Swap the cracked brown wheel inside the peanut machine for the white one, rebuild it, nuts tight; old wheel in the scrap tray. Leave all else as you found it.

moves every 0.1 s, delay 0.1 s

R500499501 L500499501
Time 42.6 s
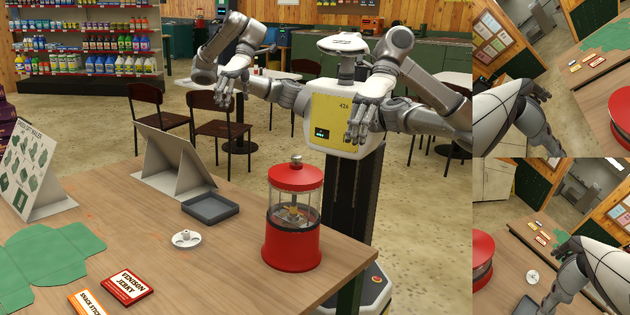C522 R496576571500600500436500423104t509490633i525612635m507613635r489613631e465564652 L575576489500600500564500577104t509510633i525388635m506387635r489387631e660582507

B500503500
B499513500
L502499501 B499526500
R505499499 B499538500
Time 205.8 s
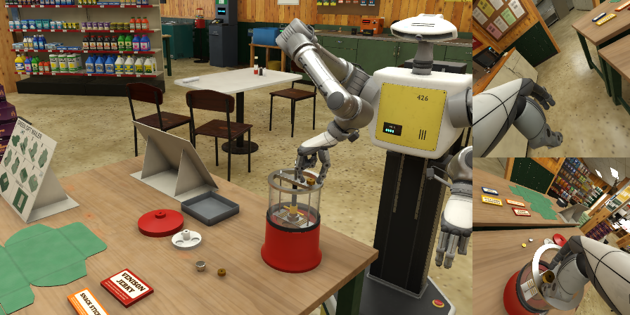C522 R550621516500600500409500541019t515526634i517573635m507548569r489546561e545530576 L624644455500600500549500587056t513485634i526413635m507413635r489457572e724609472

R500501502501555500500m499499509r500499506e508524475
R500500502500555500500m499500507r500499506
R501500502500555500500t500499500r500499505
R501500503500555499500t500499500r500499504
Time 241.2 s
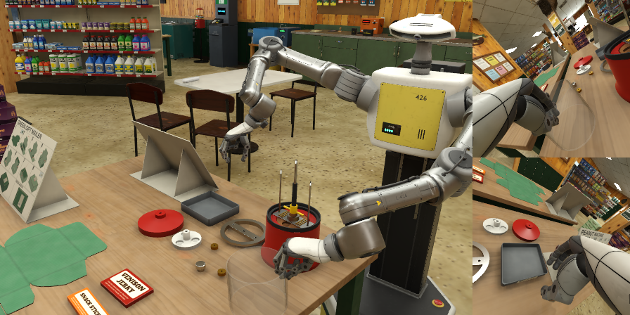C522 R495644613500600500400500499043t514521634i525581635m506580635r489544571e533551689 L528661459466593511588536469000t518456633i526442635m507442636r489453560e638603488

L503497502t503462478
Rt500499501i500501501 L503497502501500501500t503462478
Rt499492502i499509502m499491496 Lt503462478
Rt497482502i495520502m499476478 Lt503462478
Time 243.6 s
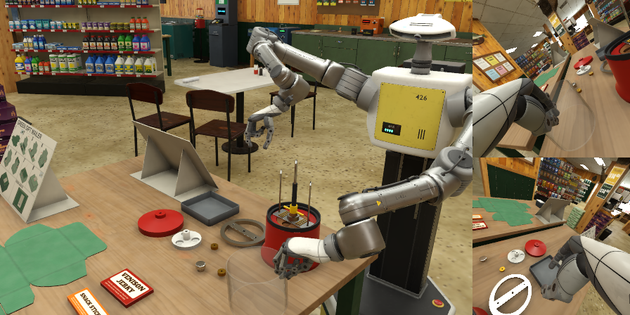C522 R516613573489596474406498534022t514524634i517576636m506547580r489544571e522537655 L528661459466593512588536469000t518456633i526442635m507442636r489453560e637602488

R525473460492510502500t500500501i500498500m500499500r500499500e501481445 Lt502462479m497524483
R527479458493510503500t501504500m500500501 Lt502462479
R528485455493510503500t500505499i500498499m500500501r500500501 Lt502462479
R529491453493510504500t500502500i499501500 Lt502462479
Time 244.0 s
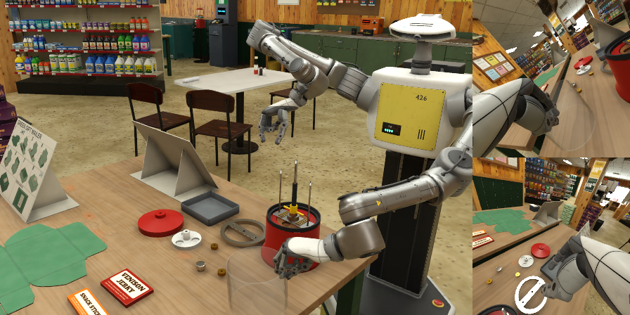C522 R526604556481592467412499548017t515526634i517573635m507547580r489543571e523530631 L528661459466593512588536469000t518456633i526442635m507443635r489453560e638603488

R529496453493510504500t500501500 Lt502462479
R528498454493509504500 Lt502462479
R527500457493509504500e522496438 Lt502462479
R524500463494508504500e527490447 Lt502462479
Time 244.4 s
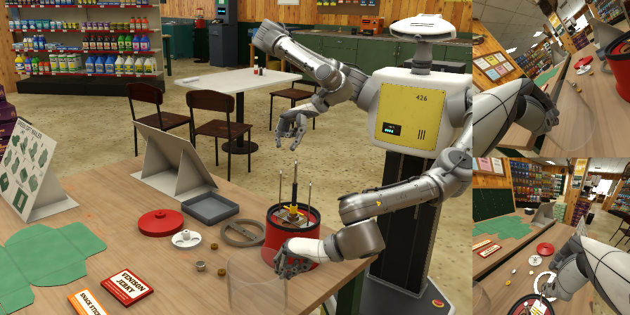C522 R536604536471588462420499560017t515527634i516573635m507547580r489543572e529529604 L527661458466593512588536469000t518456633i526442635m507443635r489453560e638603488

R519499473495505503500e522492463 Lt502462479
R512498484497503502500 Lt502462479
R505499494 Lt502462479
Lt502462479
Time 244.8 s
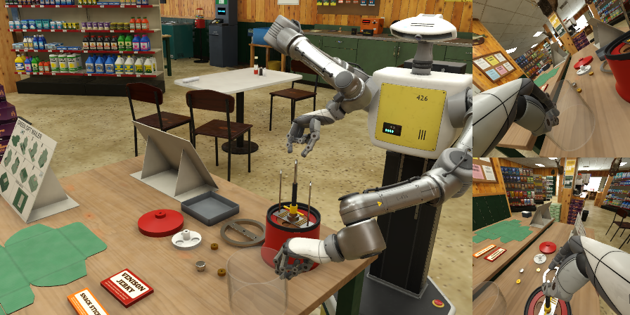C522 R542603528465585460424499565017t515527634i516573635m507547580r489543572e536526593 L528661458466593512588536469000t518456633i526442635m507443635r489453560e638603488

Lt502462479
Lt502462479
Lt502463479
Lt502463479
Lt502463479i494522488
Lt502463479
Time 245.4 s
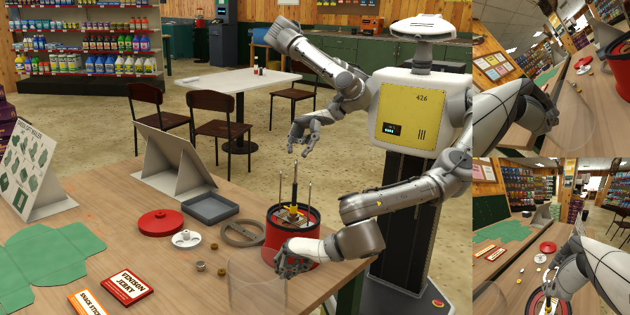C522 R541604528466585460423500564017t515527634i516573635m507547580r489543572e536526593 L528661458466593512588536469000t517456633i526443635m507443635r489453560e638603488

Lt502463479
Lt502463479
Lt501463479
R501499502 Lt501463479
Lt501463479
R501499501 Lt501463479
Lt501463479
Lt501463479m497525483
R501508501 Lt501463479
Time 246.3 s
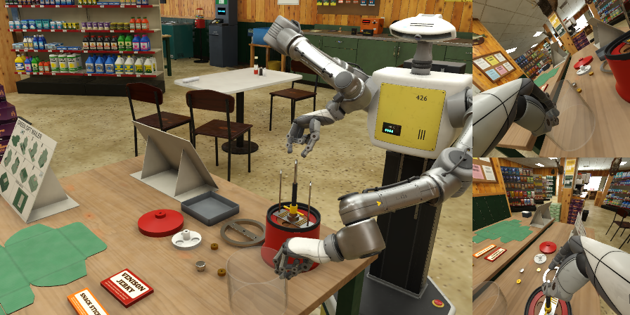C522 R541604528466585460423500564017t515527634i516573635m507547580r489543572e536526593 L528661458466593512588536469000t517456633i526443635m507443635r489453560e638603488

R501519502499500500500 Lt501463479
R501533501 Lt501463479
R501543501 Lt501463479
R501550501 Lt501463479
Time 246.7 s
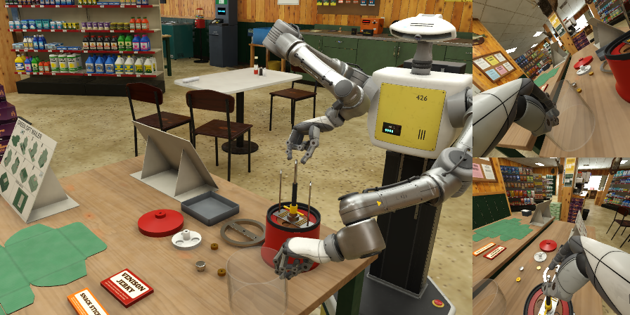C522 R541611528466585459424500564017t515527634i516574635m507547580r489543572e534530590 L528661458466593512588536469000t517457633i526443635m507443635r489453560e638603488

R501551501 Lt501463479
R501544501 Lt501463479
R502534502 Lt501463479
R502523502e501515490 Lt501463479
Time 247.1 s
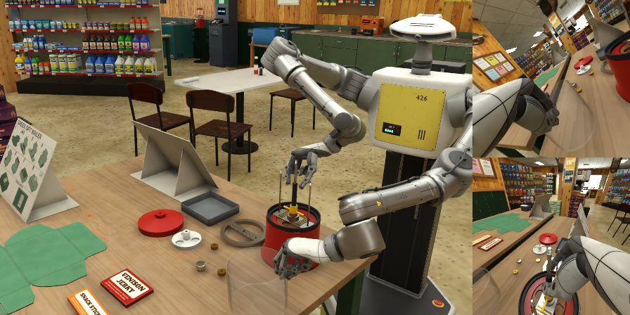C522 R541633528466585459424500564017t515527634i516574635m507547580r489543572e533545581 L527661458466593512588536469000t517457633i526443635m507443635r489453560e638603488

R502516501 Lt501463479
R501509501 Lt501463479
Lt501463479
Lt501463479
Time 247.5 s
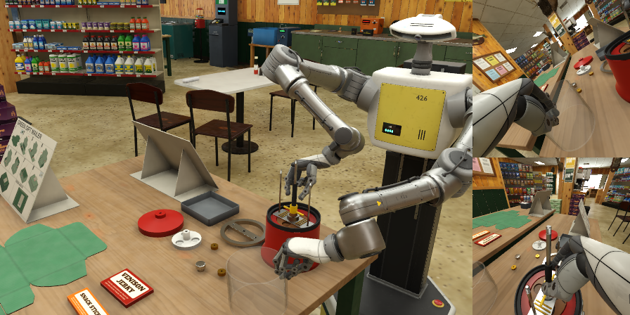C522 R541640528466585459424500564017t515527634i516574635m507547580r489543572e533548579 L528661458466593512588536469000t517457633i526443635m507443635r489453560e638603488

Lt501463479
Ri500499500 Lt500463480
Rt501504500i500496500 Lt500463480
Ri500495500 Lt500463480
Rt501504500i500495500 Lt500463480
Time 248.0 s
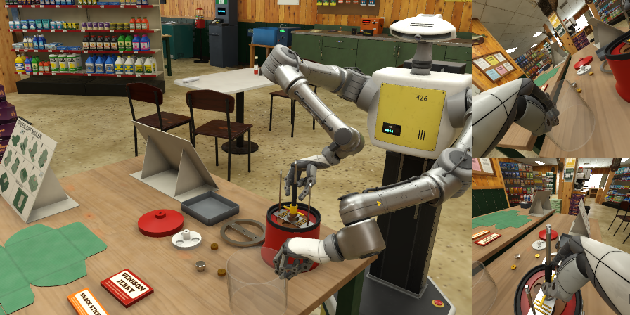C522 R541639528466585459423500564016t515528634i516573635m507547580r489543572e533548579 L528661458466593512588536469000t517457633i526443635m507443635r489453560e638603488

Rt500504500i500495500 Lt500463480
Ri500495500 Lt500463480
Rt500503500i500495500 Lt500463480
Rt501503500i501495500 Lt500463480
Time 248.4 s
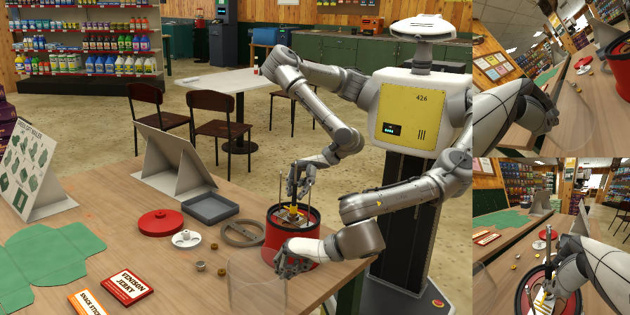C522 R541639528466585459423500564006t516534634i517565636m507547580r489543572e533548579 L528661458466593512588536469000t517457633i526443635m507443635r489453560e638603488

Rt501504500i501495500 Lt500463480
Rt500501500i500498500 Lt500463480
Rt500505499i501493498m500500499r500500499 Lt500463480
Rt501512496i502487495m500500497r500500497 Lt500463480
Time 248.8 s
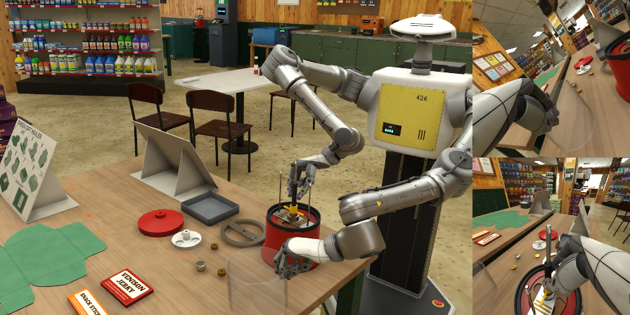C522 R541639528466585459423500564004t516535634i517563636m507547580r489543572e533548579 L528661458466593512588536469000t517457633i526443635m507443635r489453560e638603488

Rt501518493i503481492m500500496 Lt500463480
R501492500t502518494i503483493r500500497 Lt500463480
R501483500t502519494i503482493m500500497r500500497 Lt500463480
R501471501t502518494m500500497r500500497 Lt500463480
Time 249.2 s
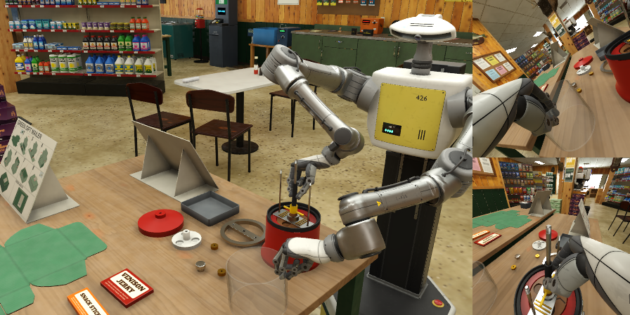C522 R541639528466585459424500564002t516536634i517561635m507547577r489543569e533547580 L528661458466593512588536469000t517457633i526443635m507443635r489453560e638603488

R501463501t502518494m500500497r500500497 Lt500463480
R501454501t501518494m500500497r500501497 Lt500463480
R501449500t501518494m500500497r500501497 Lt499463480
R501447500t501518494m500500497r500501497 Lt499463480
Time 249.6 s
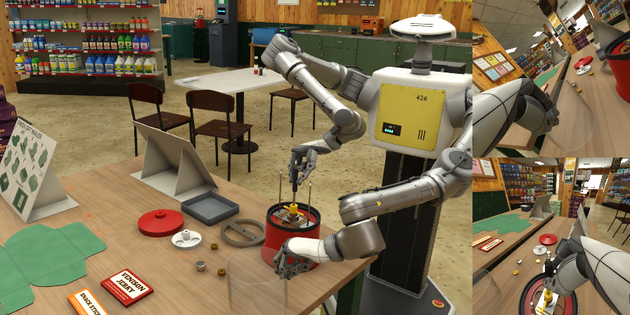C522 R541622528466585459423500564002t516536634i517561635m507547573r489544564e534535587 L528661458466593512588536469000t517457633i526443635m507443635r489453560e638603488

R501447500t501518494m500500497r500501497 Lt499463480
R501452500t501518494m500500497 Lt499463480
R501461501t501518494m500501497r500501498e509476513 Lt499463480
R497477510t501518494r500501499e508476515 Lt499463480
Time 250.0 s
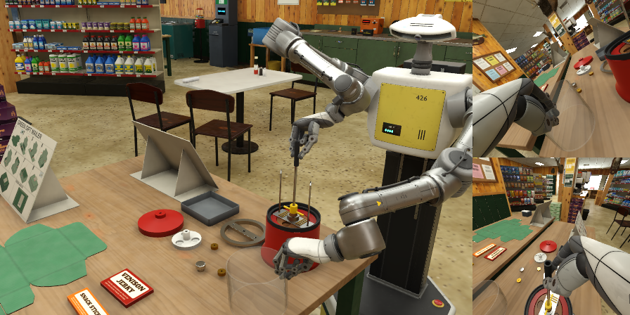C522 R541602528466585459423500564002t516536634i517561635m507548569r489545561e536524595 L528661458466593512588536469000t517457633i526443635m507443635r489453560e638603488

R491490521t501518494e500485521 Lt499463480
R485498535t501518494e489495532 Lt499463480
R479499546t501518494 Lt499463480
R477501551t501518494 Lt499463480
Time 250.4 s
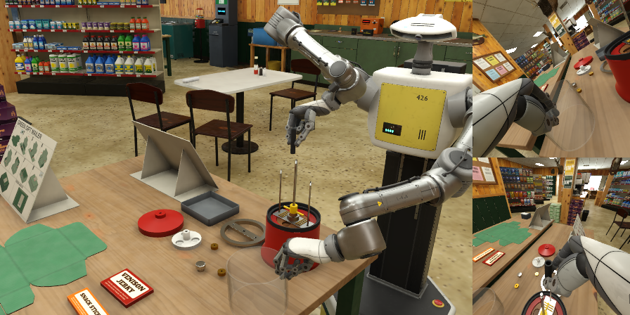C522 R537598538466584459423500564002t516536634i517561635m507549568r489546560e533520609 L528661458466593512588536469000t517457633i526443635m507443635r489453560e638603488

R478504552501501500500t501518494 Lt499463480
R480513549t501518494 Lt499463480
R481524544t501518494 Lt499463480
R484537536t501518494e486519523 Lt499463480
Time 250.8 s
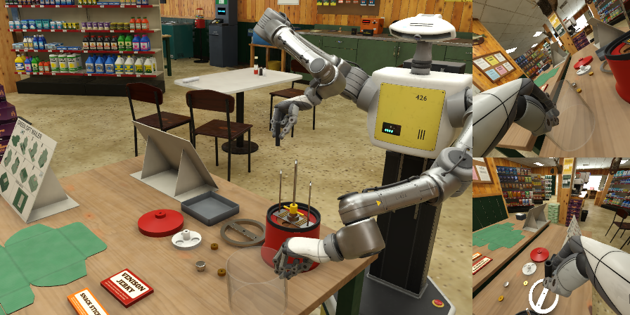C522 R527601559466585459423500564002t516536634i517561635m507549568r489546560e526524629 L528661459466593512588536469000t517457633i526443635m507443635r489453560e638603488

R488544529500501500500t501518494e488520508 Lt499463480
R491548524t501518494 Lt499463480
R491549523t501518494 Lt499463480i494521489
R491550523t501518494 Lt499463480
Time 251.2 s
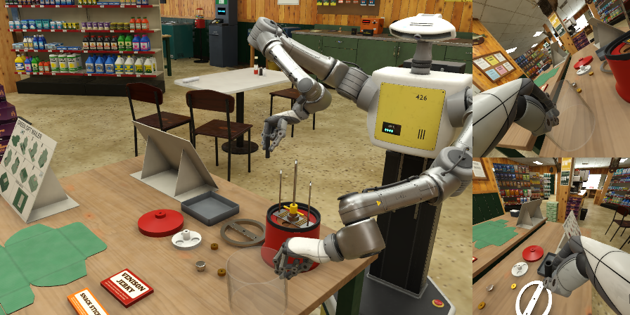C522 R522618569466585459424501565002t516536634i517561635m507549568r489546560e522530632 L528661459466593512588536469000t517457633i526443635m507443635r489453560e637602488

R492549523500501500500t501518494 Lt499463480i494521489
R492549523t501518494 Lt499463480i493519490
R492549523t501518494 Lt499463480
R492549523t501518494 Lt499463480
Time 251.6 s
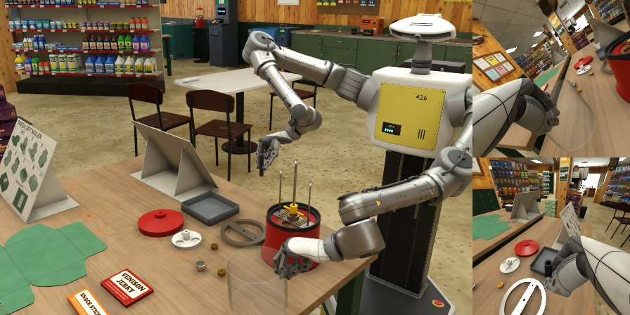C522 R517642580466585459424501565002t516536634i517561635m507549568r489546560e516546632 L527661459466593512588536469000t517457633i528443635m507443635r489453560e637602488

R491549523t501518494 Lt499463480i492517491m497526482
R491550523501501500500t501518494 Lt499463480i492516492
R491550522t501518494 Lt499462480i492515493
R494547518t501518494e495533491 Lt499462479
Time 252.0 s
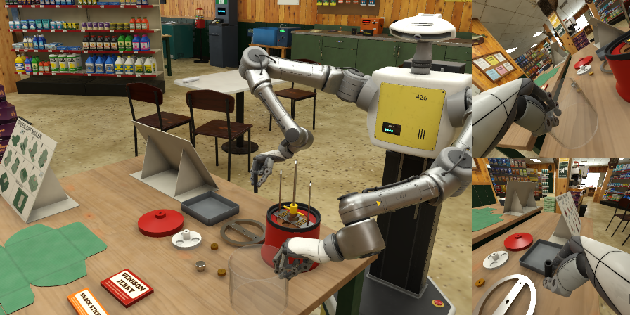C522 R513663589465585460425500566002t516536634i517561635m507549568r489546560e512561632 L527661459466593512588536469000t517457633i527444635m507442636r489453560e637602488

R496542513t501518494e496530490 Lt499463480i494521489m497525482
R499536507t501518494e498529486 Lt499462480i491518491
R500530503t501518494 Lt500462480i492516492
R502522501t501518494 Lt500463480i494520489
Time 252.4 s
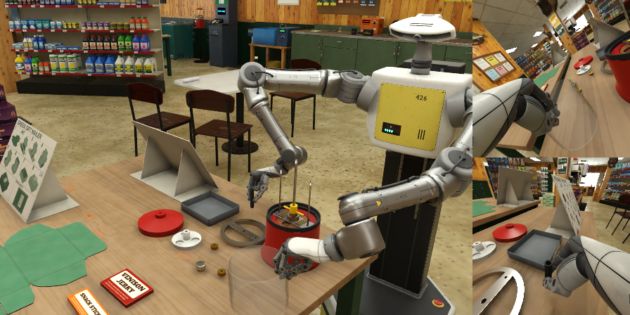C522 R511680593465585460425500566002t516536634i517561635m507549568r489546560e511573627 L528661458466593512588536469000t517457633i527443635m507443635r489453560e637602488

R502513500t501518494 Lt500463480
R502505501t501518494 Lt500463479
Rt501518494 Lt500463480i494522488
Rt501518494 Lt500463480i494523488m498524483
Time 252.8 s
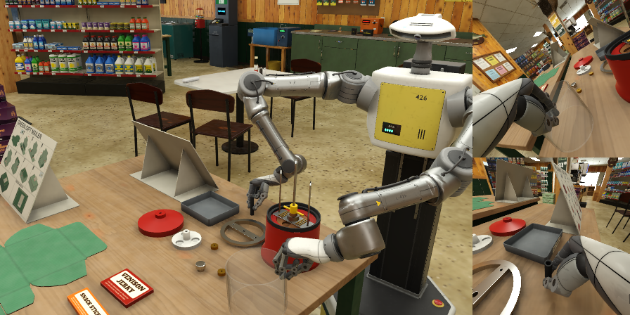C522 R511685593465585460425500566002t516536634i517561635m507549568r489546560e511576626 L528661459466593512588536469000t517457633i525442635m507444635r489453560e637602488

Rt501518494 Lt499463480i494523488
Rt502515495i503485494 Lt499463480i494522489
Rt500506498i501494498 Lt499463480i493521489
R501499500t500499500i500501500 Lt499463480
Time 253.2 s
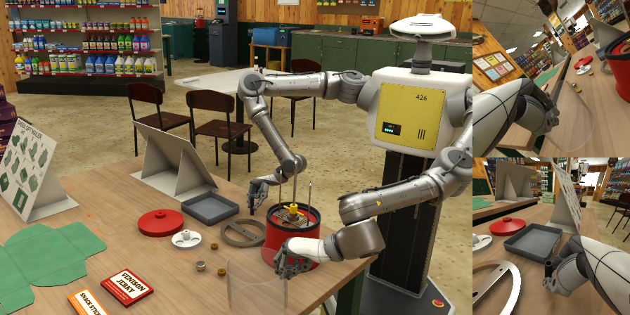C522 R511685593465585460425500566002t516536634i518561635m507549568r489546560e511576626 L528661459466593512588536469000t517457633i526442635m506444635r489453560e637602488

Lt499463480i494523488
Ri500501500 Lt499463480i493521489
Rt500499500 Lt499463480
Rt500498500i500502500 Lt499463480i493522489
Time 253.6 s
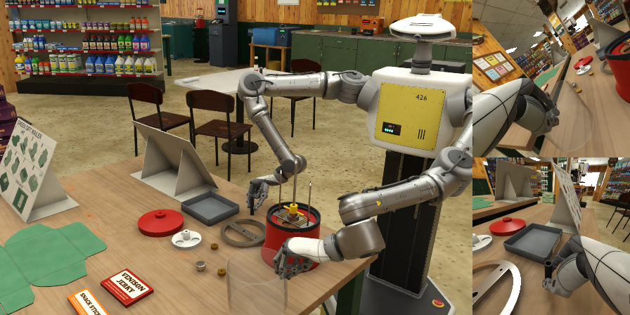C522 R511685593465585460425500566005t516535634i517563636m507549568r489546560e511576626 L528661459466593512588536469000t517457633i527442635m506443635r489453560e637602488

Rt499494500i499507500m500500502r500499502 Lt499463480i493521489m498524483
Rt499491500i499512500m500499505r500499506 Lt499463480
Rt499493500i499510500m500497506r500498508 Lt499463480
Rt499497500i499505500m500499507r500498507 Lt499463480
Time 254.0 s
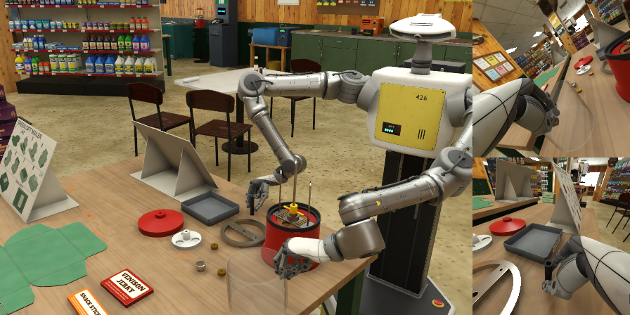C522 R511685593465585460425500566016t515528634i517571636m507548571r489545564e511576626 L527661459466593512588536469000t517457633i527443635m507443635r489453560e637602488

Rt500501500r500499505 Lt499463480
Rm500501504 Lt499463480
R504492503r500500502 Lt499463480
R507482506m500500502 Lt499463480
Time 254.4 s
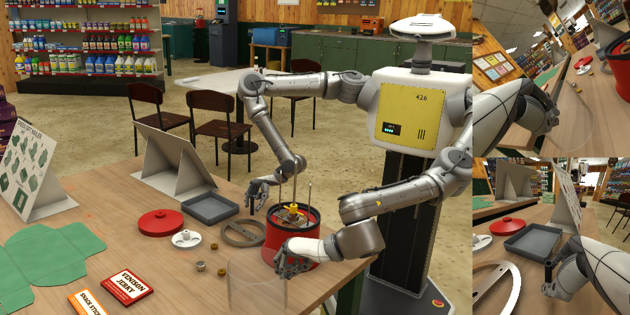C522 R511685593465585460425500566018t515527634i516575636m507547577r489544570e511576626 L528661459466593512588536469000t517457633i527443635m507443635r489453560e637602488

R507470508m500500502 Lt499463480
R506461506m500500502 Lt500463480i493522489
R505453502e504464518 Lt500463480
R505448497e506461518 Lt500463480i493522488
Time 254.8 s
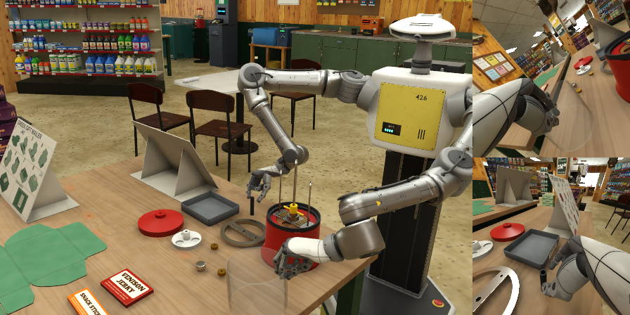C522 R514672596465585460425500566017t515527634i516575636m507547579r489543571e512564634 L528661459466593512588536469000t517457633i526442635m507443635r489453560e637603488

R506448490e507463514 Lt500463480
R508449483499499501500e508467508 Lt500463480
R510451477e508470500 Lt500463480
R512452474500498500500e509471496 Lt500463480
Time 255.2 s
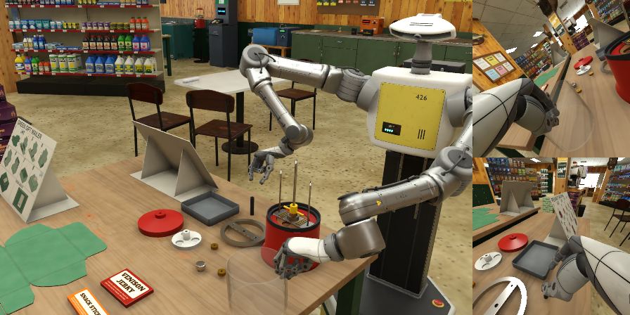C522 R516652591465585459424500565017t515527634i516575636m507547580r489543571e515550638 L528661459466593512588536469000t517457633i526443635m507444635r489453560e637603488

R512453472 Lt500463480
R512453472500498500500 Lt500463480
R512454473 Lt500463480
R512454473500498501500 Lt500463480
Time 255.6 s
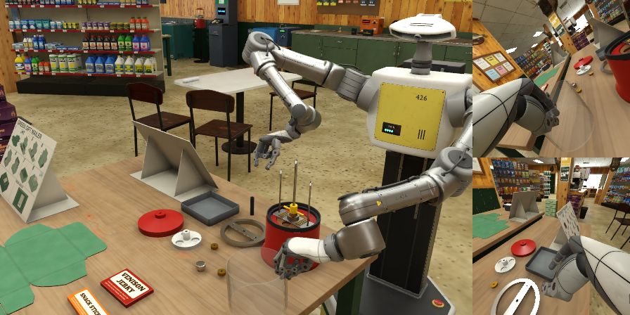C522 R520633580467585459423500564017t515527634i516575636m507547580r489543571e519539637 L528661459466593512588536469000t517457633i526443635m507444635r489453560e637603488

R512454472e511474489 Lt500463480
R513454472500498500500e513474490 Lt500463480
R514456469499498500500e512477486 Lt500463480
R515461466499498500500e511481479 Lt499463480
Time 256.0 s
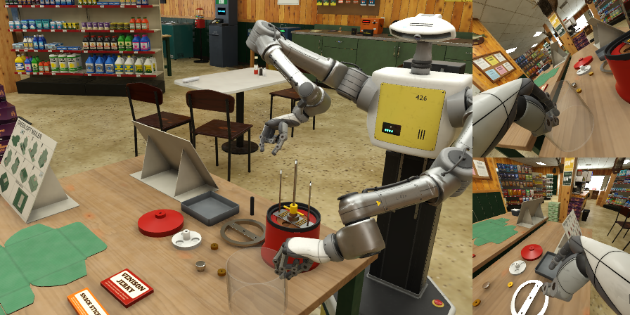C522 R524617570467585459422500562017t515527634i516575636m507547580r489543571e523530634 L527661459466593512588536469000t517457633i526443635m507443635r489453560e637603488

R517471460500498500500e511485466 Lt499463480
R520481454500498500500e512489456 Lt499463480
R522490451500498500500e513494450 Lt499463480
R522495451499498500500e513498450 Lt499463480
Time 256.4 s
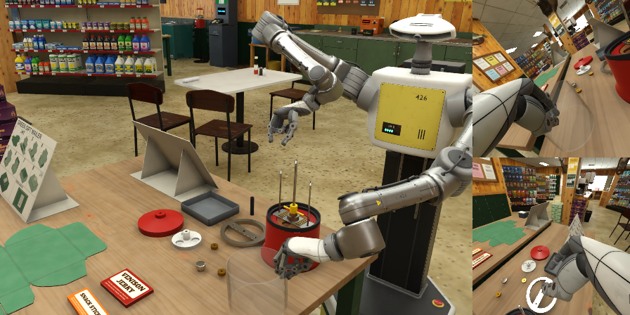C522 R531604554468585458420500560017t515527634i516575636m507547580r489543571e528523621 L528661459466593512588536469000t517457633i526443635m507444635r489453560e637603488

R521498454499498500500 Lt499463480
R519499457499498501500 Lt499463480
R515499467 Lt499463480
R511499477499498500500 Lt499463480
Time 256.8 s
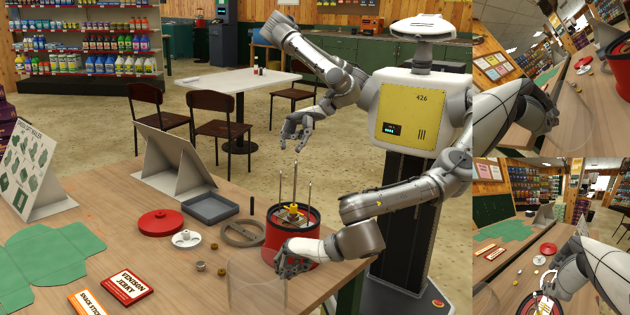C522 R539603533469585457419500558017t515527634i516575636m507547580r489543571e535523599 L528661458466593512588536469000t517457633i526443635m507444635r489453560e638603488

R506499489 Lt499463480
Lt499463480
Lt499463480
Lt499463480
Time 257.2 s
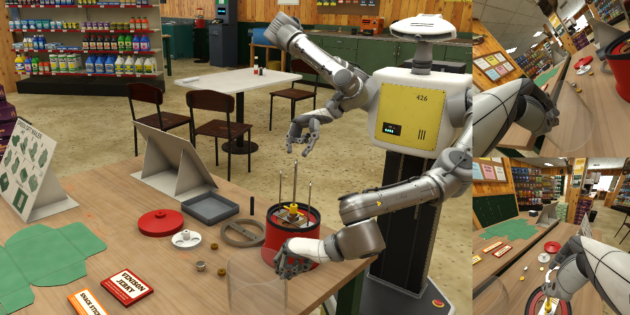C522 R541603528470585456418500557017t515527634i516574636m507547580r489543571e536523596 L528661458466593512588536469000t517457633i526443635m507444635r489453560e638603488

Lt499463480
Lt499463480
Lt499463480
Lt499463480
R501500501t500499500i500501500 Lt499463480
R501508500t499497500i500503500 Lt499463480
R501518500 Lt499463480
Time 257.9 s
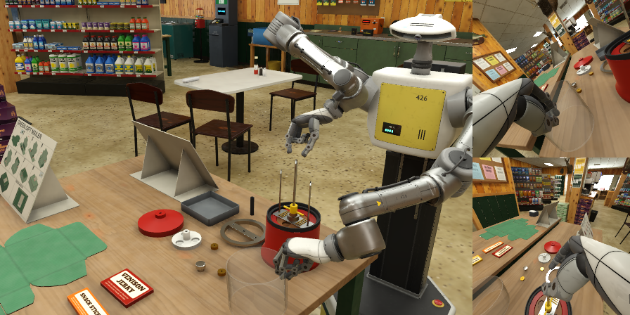C522 R541604528470585456418500557018t515527634i516575636m507547580r489543571e535524596 L528661458466593512588536469000t517457633i526443635m507444635r489453560e638603488

R501531500501500500500 Lt499463480
R501542501e498523478 Lt499463480
R501549501 Lt499463480
R501551501 Lt499463480
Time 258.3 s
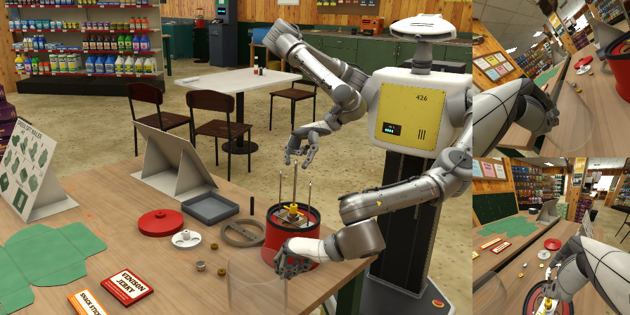C522 R541618528470585457418500557022t514524634i516577636m507547580r489543571e534532588 L528661458466593512588536469000t517457633i526443635m507444635r489453560e637602488

R502551501 Lt499463480
R502549501 Lt499463480
R501542502 Lt499463480
R501533502 Lt499463480
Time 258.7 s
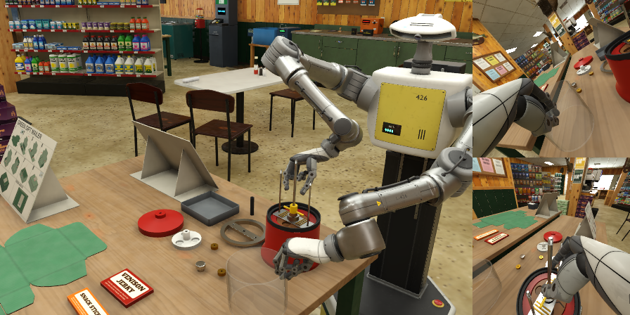C522 R541639528470585457418500557022t514524634i516577636m507547580r489543571e533546580 L528661458466593512588536469000t517457633i526443635m507444635r489453560e637602488

R501522501 Lt499463480
R502515501 Lt499463480
R502508501 Lt499463480
Lt499463480
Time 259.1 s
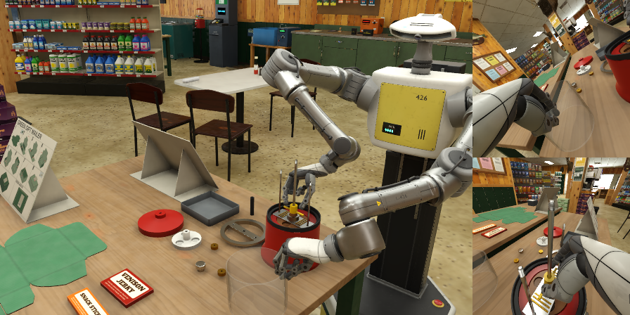C522 R541649528470585457418500557022t514524634i516577636m507547580r489543571e533552577 L528661458466593512588536469000t517457633i526443635m507444635r489453560e638602488

Lt499463480
Lt499463480
Rt500502500i500498500 Lt499463480
Rt501505500i500494500 Lt499463480
Rt501505500i500494500 Lt499463480
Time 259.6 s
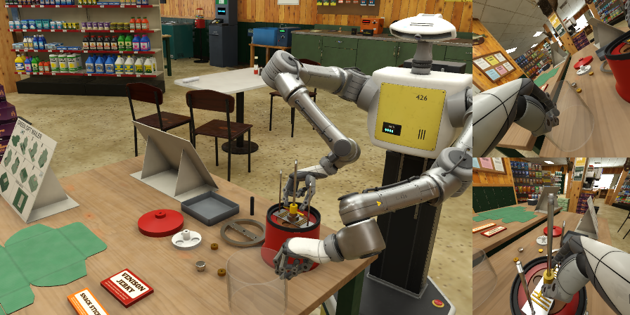C522 R541649528470585457418500557020t514525634i516577636m507547580r489543571e533552577 L528661458466593512588536469000t517457633i526443635m507444635r489453560e637602488

Rt501504500i500493500 Lt499463480
Rt500504500i500493499 Lt499463480
Ri501493499 Lt499463480
Rt501503500i501494500 Lt499463480
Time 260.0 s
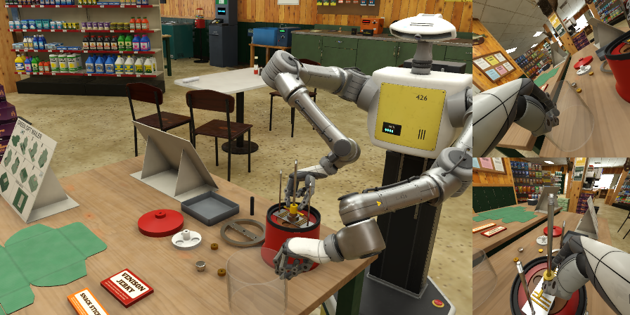C522 R541649528470585457418500557011t515531634i516568636m507547580r489543571e533552577 L528661458466593512588536469000t517457633i526443635m507444635r489453560e637602488

Rt500501500i500498500 Lt499463480
R501499501t501508498i501491497m500500499r500500498 Lt499463480
Rt501515495i502485494m500500496r500500497 Lt499463480
Rt502518494i503482493r500500497 Lt499463480
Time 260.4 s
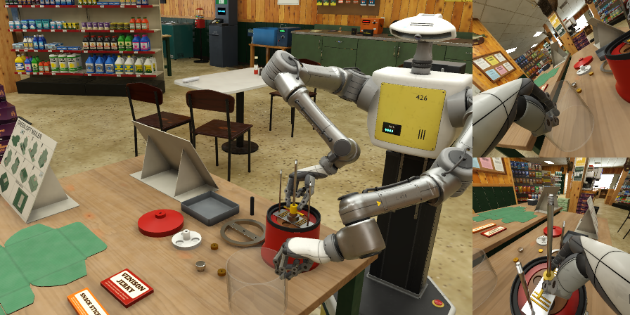C522 R541649528470585457418500557009t515532634i517566635m507547579r489543569e533552577 L528661458466593512588536469000t517457633i526443635m507444635r489453560e637602488

R501493501t502519495i503482494m500500497r500500497 Lt499463480
R501485501t502518495m500500497r500500497 Lt499463480
R501474501t502518495m500500497r500500497 Lt499463480
R501467501t501518495m500500497r500500497e502477510 Lt499463480
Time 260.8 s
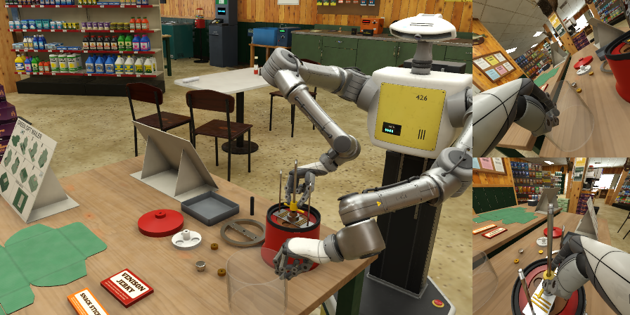C522 R541643528470585457418500557008t516532634i517566635m507547574r489544566e533548579 L528661458466593512588536469000t517457633i526443635m507444635r489453560e638602488

R501459500t501518495m500500497r500501497 Lt499463480
R501454500t501518495m500500497r500501497 Lt499463480
R501451501t501518494m500500497 Lt499463480
R501451501t501518494m500500497r500501498 Lt499463480i493523488
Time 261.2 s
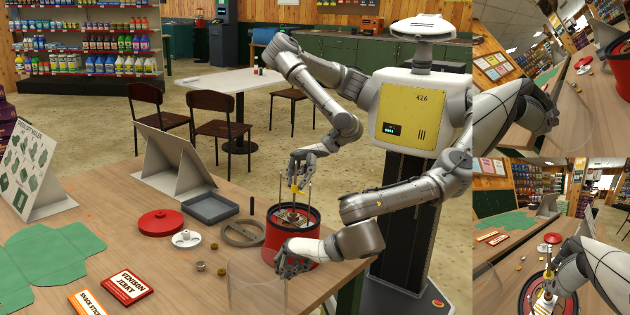C522 R541626528470585457418500557008t516533634i517566635m507547571r489544562e534536586 L528661458466593512588536469000t517457633i526443635m507444635r489453560e638603488

R501450500t501518494m500501497 Lt499463480
R501451500t501518494r500501499 Lt499463480
R501457500t501517495r500502499 Lt499463480i493522488
R500465501t501517495e505483512 Lt499463480
